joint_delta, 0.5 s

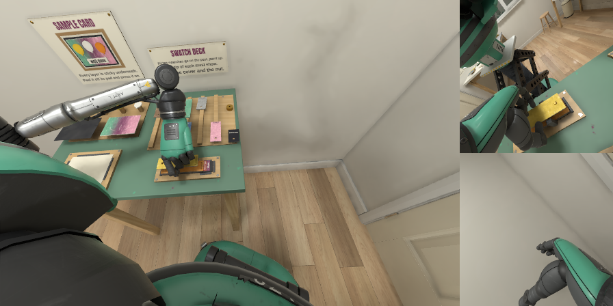R joints 52 40 -12 141 27 -74 118, 502 -129 1256, 63 78 -4, 78 -62 11, 96, tips 15 -12 123, 21 106 124, 4 106 125, -13 107 122, -28 104 102. L joints 43 72 -42 118 -73 106 70, 307 281 844, 0 2 -100, 90 43 1, 19, tips 17 -23 107, 17 -69 108, 6 -45 64, -10 -42 58, -22 -41 52. Torso joints 208. Base. Head 23 47. Camera 144 31 1244, 50 26 -82, 38 -92 -7

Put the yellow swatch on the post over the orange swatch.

Ri500500500r500500500 L489495491493482487489485t500497499i500504499m500500500r500500500l500500500 B500500500
